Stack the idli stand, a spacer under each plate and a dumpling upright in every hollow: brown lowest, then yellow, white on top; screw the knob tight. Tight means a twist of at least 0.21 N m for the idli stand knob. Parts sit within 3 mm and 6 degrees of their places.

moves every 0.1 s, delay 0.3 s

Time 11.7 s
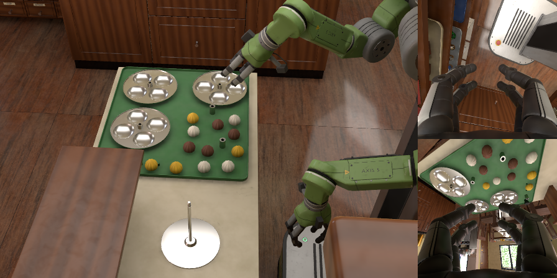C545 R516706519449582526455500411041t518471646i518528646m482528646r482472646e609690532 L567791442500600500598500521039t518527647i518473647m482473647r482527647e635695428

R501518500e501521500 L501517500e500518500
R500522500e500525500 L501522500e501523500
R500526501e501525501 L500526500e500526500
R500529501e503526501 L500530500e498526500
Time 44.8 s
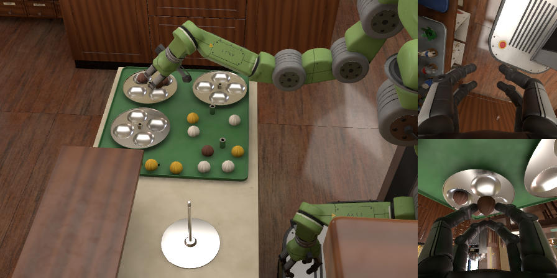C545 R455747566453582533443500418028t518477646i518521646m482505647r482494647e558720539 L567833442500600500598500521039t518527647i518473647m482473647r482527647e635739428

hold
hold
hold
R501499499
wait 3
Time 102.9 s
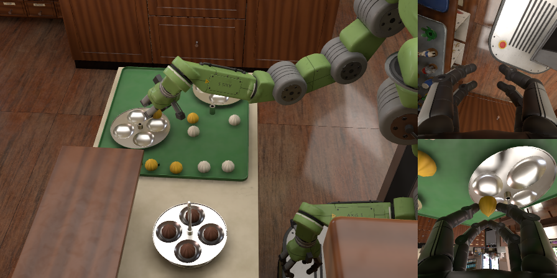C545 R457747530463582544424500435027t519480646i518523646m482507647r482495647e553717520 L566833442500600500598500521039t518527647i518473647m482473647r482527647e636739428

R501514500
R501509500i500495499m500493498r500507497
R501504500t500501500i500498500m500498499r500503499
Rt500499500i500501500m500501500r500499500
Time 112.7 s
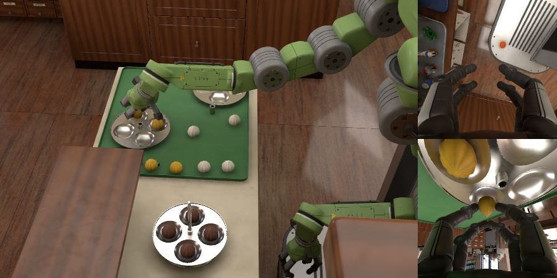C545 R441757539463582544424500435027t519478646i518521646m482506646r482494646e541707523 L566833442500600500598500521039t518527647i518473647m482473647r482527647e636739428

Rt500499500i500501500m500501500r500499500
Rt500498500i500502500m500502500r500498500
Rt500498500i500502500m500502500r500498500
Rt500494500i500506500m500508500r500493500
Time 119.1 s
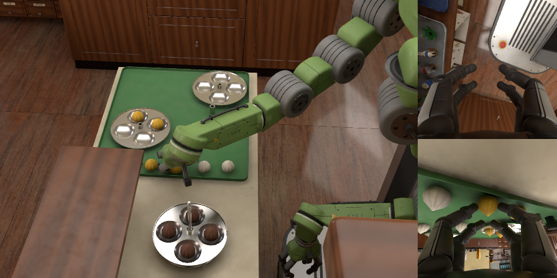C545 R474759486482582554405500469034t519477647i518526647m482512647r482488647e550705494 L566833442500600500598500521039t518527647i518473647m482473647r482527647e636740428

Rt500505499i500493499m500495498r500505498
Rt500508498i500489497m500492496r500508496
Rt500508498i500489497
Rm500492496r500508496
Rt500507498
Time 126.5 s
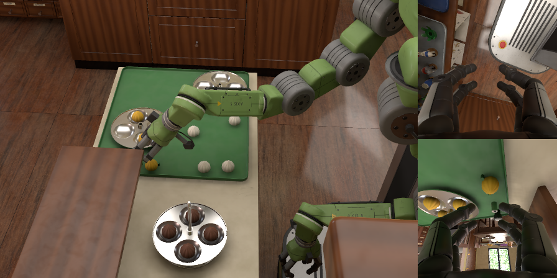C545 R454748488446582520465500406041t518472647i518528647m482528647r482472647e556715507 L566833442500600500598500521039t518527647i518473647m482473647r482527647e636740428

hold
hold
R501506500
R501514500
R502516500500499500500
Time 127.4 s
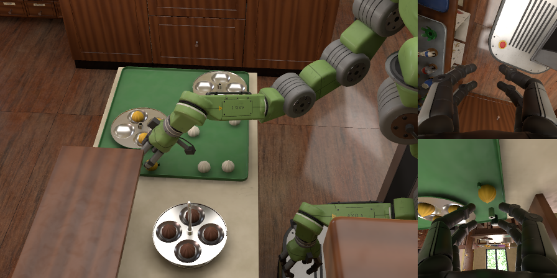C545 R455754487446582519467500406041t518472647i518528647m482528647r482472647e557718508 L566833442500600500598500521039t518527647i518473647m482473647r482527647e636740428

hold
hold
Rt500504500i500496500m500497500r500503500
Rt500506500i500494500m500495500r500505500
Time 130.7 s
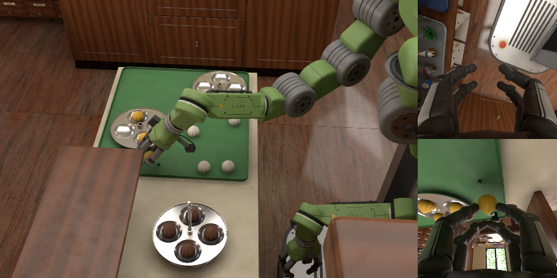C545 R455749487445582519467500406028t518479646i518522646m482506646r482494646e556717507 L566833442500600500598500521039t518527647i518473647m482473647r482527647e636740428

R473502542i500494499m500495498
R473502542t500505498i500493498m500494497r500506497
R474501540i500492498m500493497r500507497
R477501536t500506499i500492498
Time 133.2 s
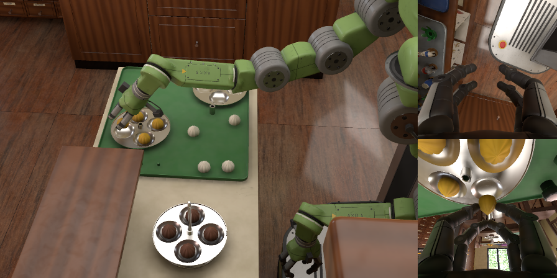C545 R431753522446582519467500406025t518480646i518521646m482506646r482494646e541707522 L566833442500600500598500521039t518527647i518473647m482473647r482527647e636740428

R502505500t500501499i500498499m500498499r500502499
Rt500499500i500501500m500501500r500499500
Rt500499500i500501500m500501500r500499500
Rt500498500i500502500m500502500r500498500
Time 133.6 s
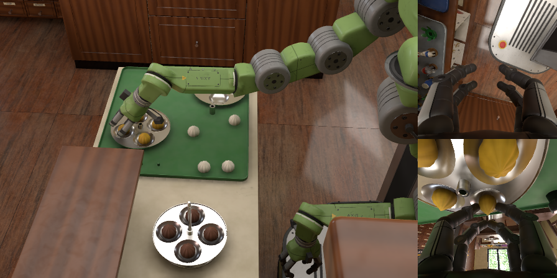C545 R431758522446582519467500406026t518480646i518521647m482506646r482494646e542708522 L566833442500600500598500521039t518527647i518473647m482473647r482527647e636740428

Rt500497500i500503500m500502500r500498500
Rt500494500i500506500m500507500r500493500
Rt500494500i500506500m500515500r500485500
Rt500497500i500503500m500516500r500484500
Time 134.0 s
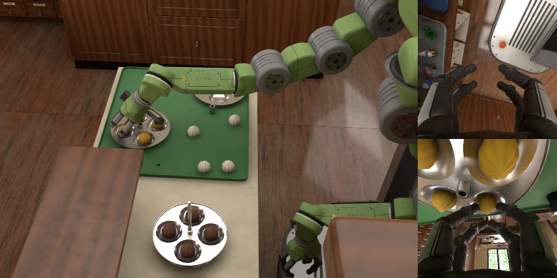C545 R431758522446582519467500406030t518478646i518523647m482508646r482492647e542709522 L566833442500600500598500521039t518527647i518473647m482473647r482527647e636740428

Rt500501500i500499500
Ri500497500
hold
hold
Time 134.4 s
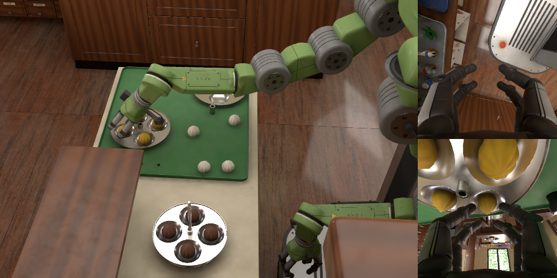C545 R431758522446582519467500406040t518473646i518529647m482522646r482478647e542709522 L566833442500600500598500521039t518527647i518473647m482473647r482527647e636740428

R501490500t500497500i500502500m500503500r500497500
R501481500r500497500
R501476499
R502475496t500503500i500496500m500497500r500503500
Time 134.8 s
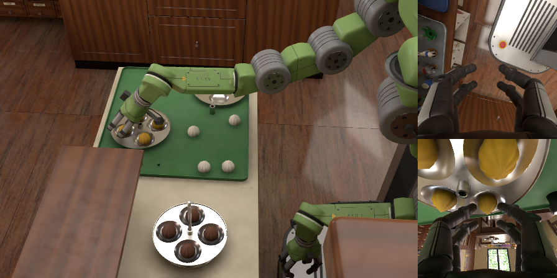C545 R431756522445582519467500406036t518474646i518526647m482526647r482474647e542708522 L566833442500600500598500521039t518527647i518473647m482473647r482527647e636740428

R503480485500497501500t500504500m500495500r500505500
R505489473501493503500t500504500
R506497463501490504500i500496499m500497499r500503499
R507502457501489505500t500505499i500491498m500492498r500508498
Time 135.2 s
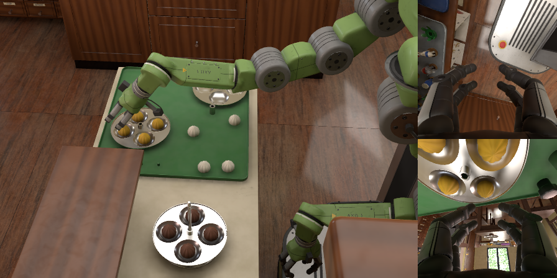C545 R431747520445581518468500405037t518473646i518526647m482527647r482473647e541706522 L566833442500600500598500521039t518527647i518473647m482473647r482527647e636740428

R508504456501489505500t500501500i500498500m500499500r500501500
R507504460501490505500t500503499i500495499m500495499r500505499
R504502472500493504500t500499501i500504501m500503501r500496501
R503502484500496502500m500503501r500497501
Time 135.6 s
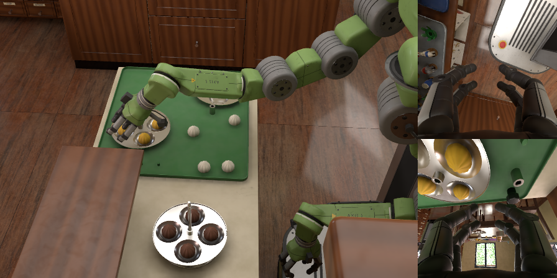C545 R434747500437577510484500401025t518478646i518519646m482520645r482481645e547711515 L566833442500600500598500521039t518527647i518473647m482473647r482527647e636740428

R502500492500498501500
R502500496
R502500498500499501500
R502499499i500501500
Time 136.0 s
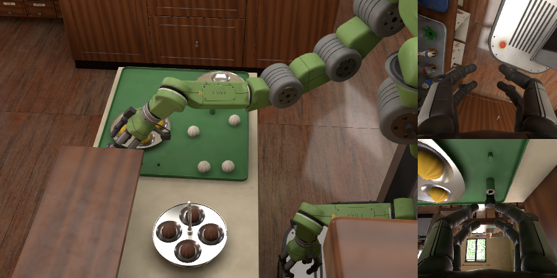C545 R435748491434575506491500400028t518477647i518521646m482522646r482478646e548713512 L566833442500600500598500521039t518527647i518473647m482473647r482527647e636740428

hold
R501499500
hold
hold
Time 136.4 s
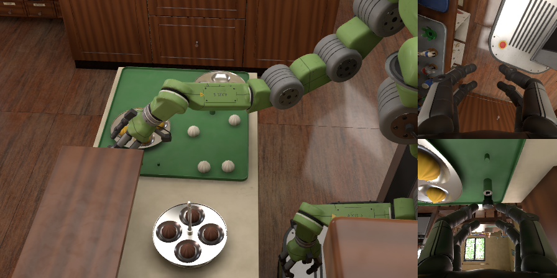C545 R435748490433574506492500400030t518477647i518523647m482523647r482477647e549714512 L566833442500600500598500521039t518527647i518473647m482473647r482527647e636740428

R501505500
R501512500
R501515500
R501514501499499500500
R501513501
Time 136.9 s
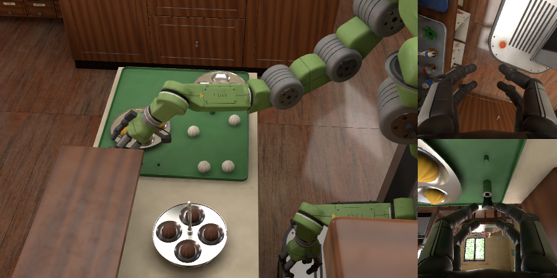C545 R435751490433574506492501400030t518477647i518523647m482523647r482477647e549714512 L566833442500600500598500521039t518527647i518473647m482473647r482527647e636740428

R501512501500500500500
R501505500
hold
hold
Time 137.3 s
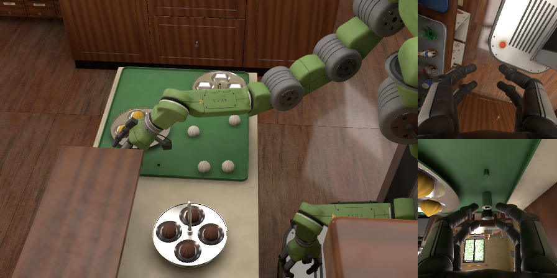C545 R435757490433574505493500400030t518477647i518523647m482523647r482477647e549715512 L566833442500600500598500521039t518527647i518473647m482473647r482527647e636740428

R501500501t500503500i500497500m500497500r500503500
Rt500506500i500495500m500495500r500505500
R501499501r500505500
Rt500506500i500495500m500495500r500505500
Rt500505500i500495500m500495500r500505500
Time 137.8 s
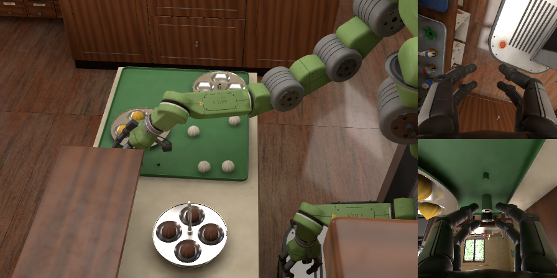C545 R435757490433574505493500400029t518478647i518523647m482522647r482478647e550716512 L566833442500600500598500521039t518527647i518473647m482473647r482527647e636740428

Rt500505500i500495500m500495500r500505500
Rt500501500i500499500m500495500r500505500
Rm500495500r500505500
Ri500500499m500495500r500505500
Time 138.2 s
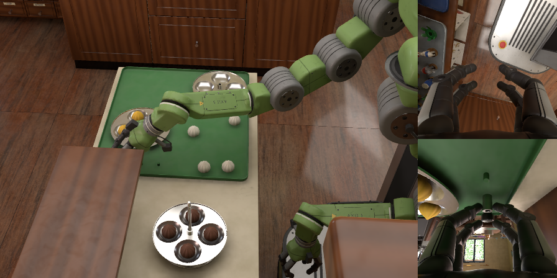C545 R435757490433574505493500400017t518485647i518517647m482516647r482484647e550716512 L566833442500600500598500521039t518527647i518473647m482473647r482527647e636740428

Rm500495500r500505500
Rm500495500r500506500
Rm500495500r500505500
Rt500505498i500495499m500496498r500504498
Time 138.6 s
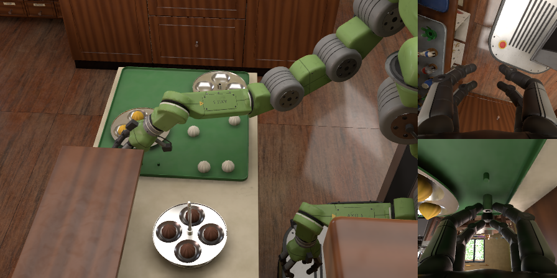C545 R435757490433574505493500400016t518485647i518517647m482511647r482489647e550716512 L566833442500600500598500521039t518527647i518473647m482473647r482527647e636740428

Rt500508497i500490497m500492495r500508495
Rt500508497i500489496m500491495r500509495
Rt500508497i500489496
hold
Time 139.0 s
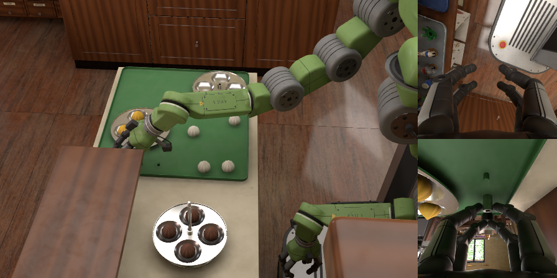C545 R435757490433574505493500400015t518486647i518517647m482507647r482494647e550716512 L566833442500600500598500521039t518527647i518473647m482473647r482527647e636740428

hold
R501489500
R501479500
R501472501
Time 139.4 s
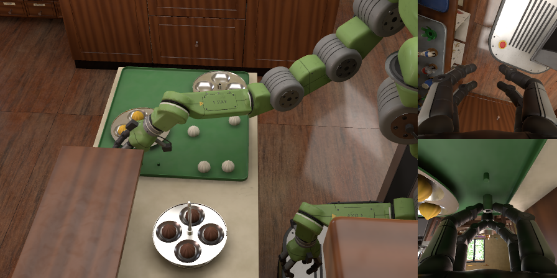C545 R435758490433574505493500400014t518487647i518516646m482506646r482494646e550716512 L566833442500600500598500521039t518527647i518473647m482473647r482527647e636740428

R503470501
R506468499
R512468498
R521465496
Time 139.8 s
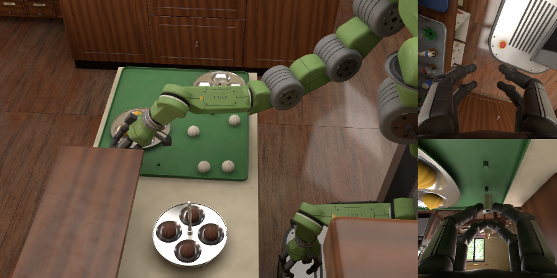C545 R435750490433574505493500400014t518487647i518516646m482506646r482494646e549714512 L566833442500600500598500521039t518527647i518473647m482473647r482527647e636740428

R529462493
R533460492e514495495 Le500501500
R535460490
R535463485
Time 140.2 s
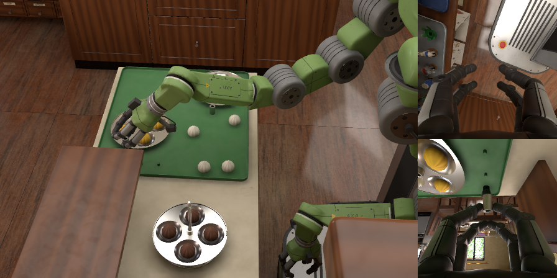C545 R440736489433574504493500400014t518487647i518516646m482506646r482494646e551713511 L566833442500600500598500521039t518527647i518473647m482473647r482527647e636740428

R535467478
R533473469
R531479462
R529487457
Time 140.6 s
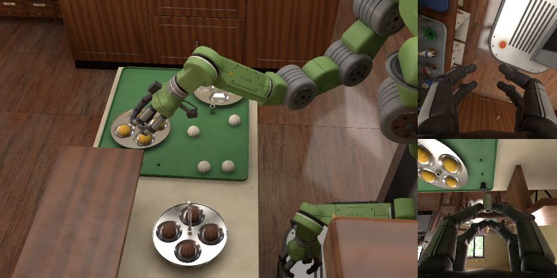C545 R455719483433574504493500400014t518487647i518516646m482506646r482494646e557712508 L567833442500600500598500521039t518527647i518473647m482473647r482527647e636740428

R526492453
R523496451
R521501451
R520503451
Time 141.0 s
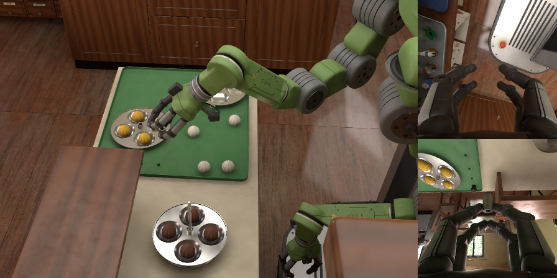C545 R469709464433574505493500400014t518487647i518516646m482506646r482494646e563707497 L566833442500600500598500521039t518527647i518473647m482473647r482527647e636740428

R519504451
R518504453
R516505457
R511503469
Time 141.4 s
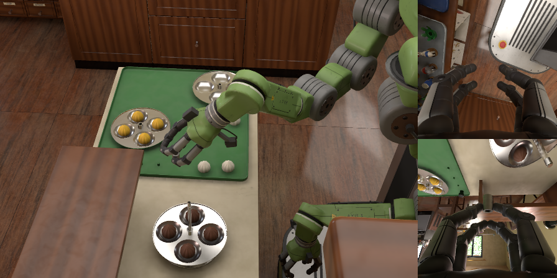C545 R477710445433574505492500400014t518487647i518516646m482506646r482494646e566704488 L566833442500600500598500521039t518527647i518473647m482473647r482527647e636740428

R507501482
R505501492
R503500496
R502499498
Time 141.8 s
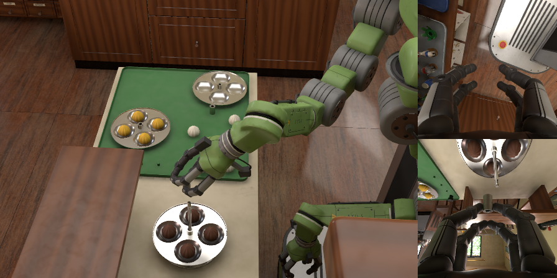C545 R483712426433574506492501400014t518487647i518516646m482506646r482494646e568698478 L566833442500600500598500521039t518527647i518473647m482473647r482527647e636740428

R501499499
hold
R501499500
hold
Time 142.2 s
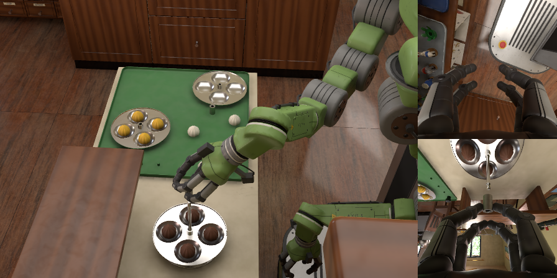C545 R484712423433574505493500400014t518487647i518516646m482506646r482494646e568697476 L566833442500600500598500521039t518527647i518473647m482473647r482527647e636740428

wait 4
R502499502
hold
R501499502
hold
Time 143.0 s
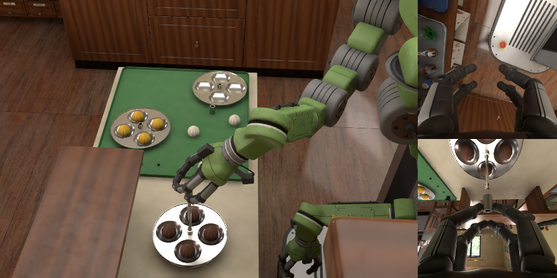C545 R484713423433574505493500400014t518487647i518516646m482506646r482494646e568697476 L566833442500600500598500521039t518527647i518473647m482473647r482527647e636740428

hold
R501503500
R501506500
R501507501
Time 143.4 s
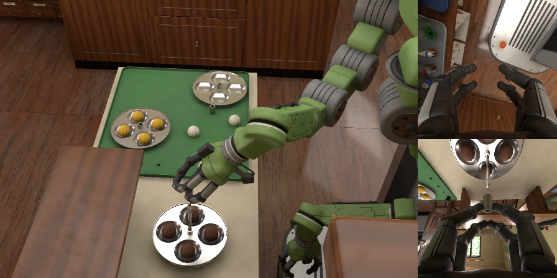C545 R484713423433574505493500400014t518487647i518516646m482506646r482494646e568697476 L566833442500600500598500521039t518527647i518473647m482473647r482527647e636740428

R501507501
R500505501
R500503501
R501502500
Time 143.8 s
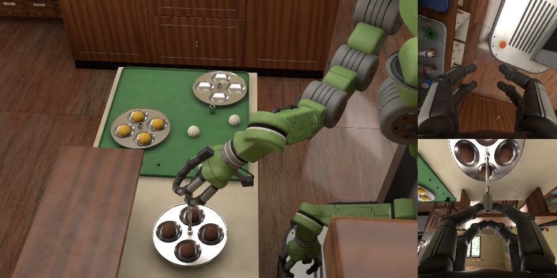C545 R484716423433574505493500400014t518487647i518516646m482506646r482494646e569699477 L566833442500600500598500521039t518527647i518473647m482473647r482527647e636740428

hold
R503499501
hold
R502499502
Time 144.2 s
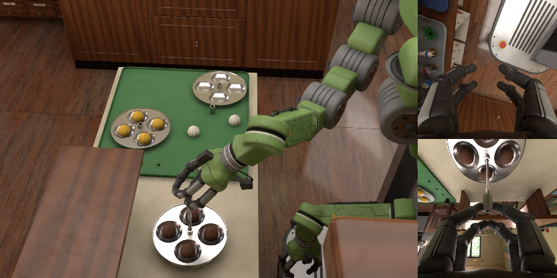C545 R484717423433574505493500400014t518487647i518516646m482506646r482494646e569700477 L566833442500600500598500521039t518527647i518473647m482473647r482527647e636740428

R501499503
R500501502
R500502500
hold
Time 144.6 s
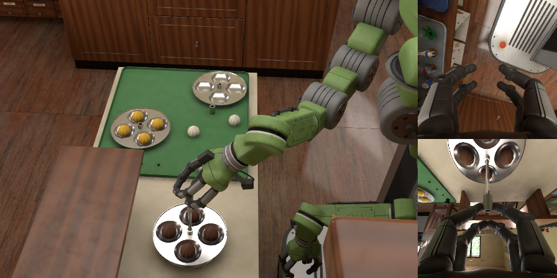C545 R484717423433574505493500400014t518487647i518516646m482506646r482494646e569700477 L566833442500600500598500521039t518527647i518473647m482473647r482527647e636740428

hold
hold
R502506501
R501513501
R501520500
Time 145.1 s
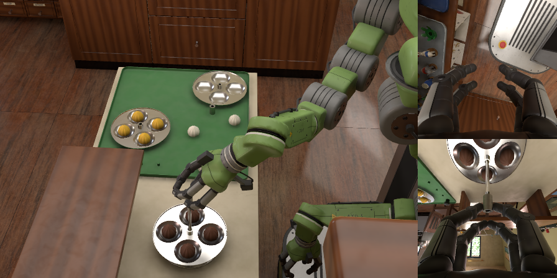C545 R484718423433574505493500400013t518487647i518516646m482506646r482494646e569700477 L566833442500600500598500521039t518527647i518473647m482473647r482527647e636740428

R501525501
R501527501
R501526501
R502526501
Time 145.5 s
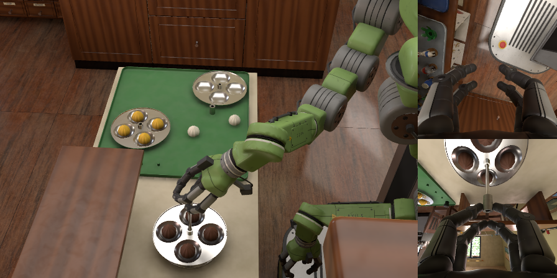C545 R484725423433574505493500400013t518487647i518516646m482506646r482494646e570705478 L566833442500600500598500521039t518527647i518473647m482473647r482527647e636740428

R502525501
R501519501
R501513501
R501508501
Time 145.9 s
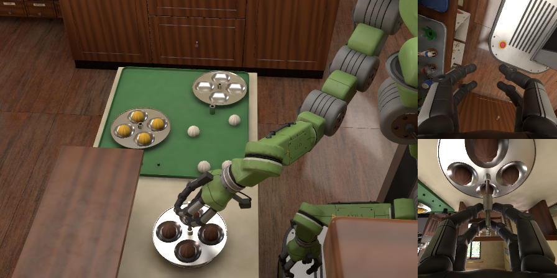C545 R484737423433574505493500400013t518487647i518516646m482506646r482494646e571710480 L566833442500600500598500521039t518527647i518473647m482473647r482527647e636740428

R501506501t500505498i500492497m500494497r500506497
R501503501t500502499i500497499m500498499r500502499
Rt500499500i500501500m500501500r500499500
Rt500499500i500501500m500501500r500499500
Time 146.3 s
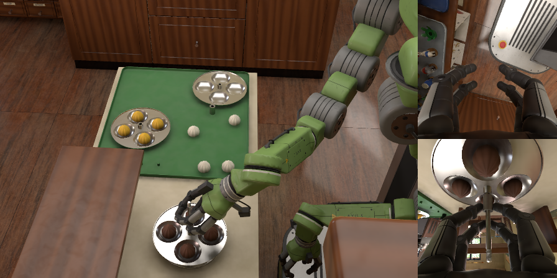C545 R484743423433574505493500400014t518487647i518516646m482506646r482494646e572712480 L566833442500600500598500521039t518527647i518473647m482473647r482527647e636740428

Rt500498500i500502500m500502500r500498500
Rt500498500i500502500m500502500r500498500
Rt500495500i500506500m500507500r500493500
Rt500495500i500506500m500512500r500488500
Ri500504500
Ri500500501m500507501r500492501
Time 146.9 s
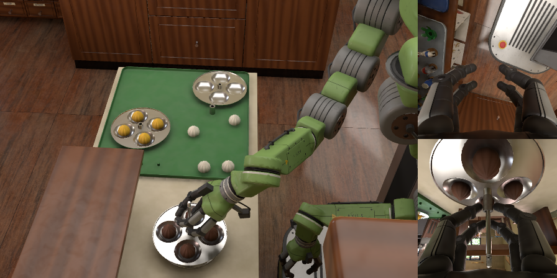C545 R484744423433574505493500400019t518484647i518519646m482509646r482492646e572712480 L566833442500600500598500521039t518527647i518473647m482473647r482527647e636740428

Ri500497500
hold
Rm500501500r500499500
hold
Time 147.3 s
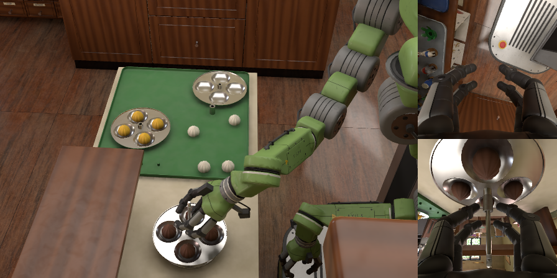C545 R484744423433574505493500400028t518479647i518523647m482520646r482480646e572712480 L566833442500600500598500521039t518527647i518473647m482473647r482527647e636740428

hold
R501489501t500498500i500502500m500502500r500498500
R501477501t500499500i500501500m500501500r500499500
R501465501t500500499i500499500m500499500r500501500
R501456501t500501500i500499500m500499500r500501500
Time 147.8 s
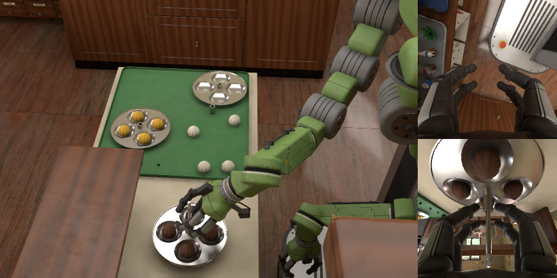C545 R484744423433574505493500400026t518479647i518521647m482521647r482479647e572712480 L566833442500600500598500521039t518527647i518473647m482473647r482527647e636740428

R501452500
R501453503
R500459515
R498468529500501499500
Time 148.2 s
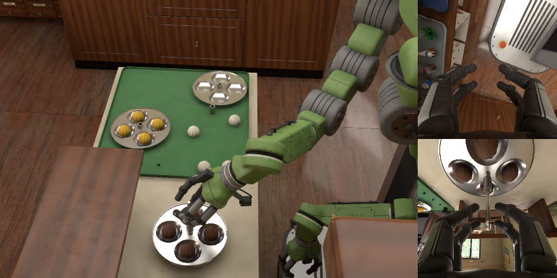C545 R484730423433574505493500400026t518479646i518521647m482521647r482479647e570707479 L566833442500600500598500521039t518527647i518473647m482473647r482527647e636740428

R496483542
R495495551
R493505554500501499500
R489508553
